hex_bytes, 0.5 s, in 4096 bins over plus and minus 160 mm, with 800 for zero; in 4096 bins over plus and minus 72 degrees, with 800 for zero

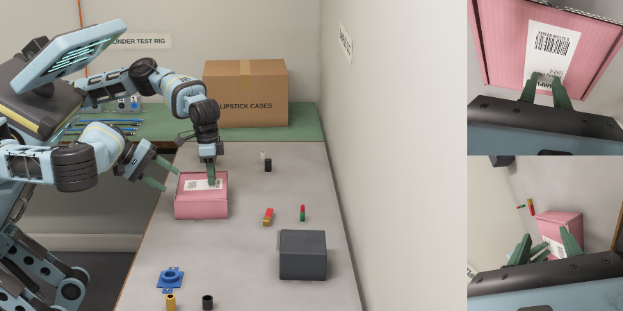R -197 688 1608, 81 59 0, -59 81 1, 53. L -81 740 1727, 7 100 0, 2 0 100, 28. Base. Camera 818, -1 36 93, 100 2 0

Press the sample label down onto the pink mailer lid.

CDB5E979364C8028022B28877FC7EB800800800BF7800800800
